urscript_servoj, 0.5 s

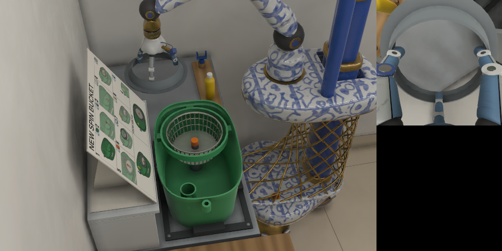R joints -11 27 -15 89 7 63 -21, 556 -2 213, 2 0 -100, 96 26 2, 142, tips 0 -79 147, 69 39 148, -69 39 148. Torso joints 528. Base. Camera 592 1432 1386, -7 -69 -72, -99 14 -4
servoj([-0.1844, 0.4785, -0.2579, 1.5554, 0.1299, 1.1053, -0.3675])
rq_move(0)
set_thumb([0.000, -0.079, 0.147])
set_index([0.069, 0.039, 0.148])
set_middle([-0.069, 0.039, 0.148])
set_torso([0.528])
set_base([0.000, 0.000, 0.0000])

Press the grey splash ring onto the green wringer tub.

servoj([-0.3978, 0.3332, -0.2100, 1.6059, 0.0710, 1.1996, -0.0919])
set_thumb([0.000, -0.089, 0.143])
set_index([0.080, 0.048, 0.141])
set_middle([-0.080, 0.049, 0.141])
set_base([0.000, 0.000, 0.0001])
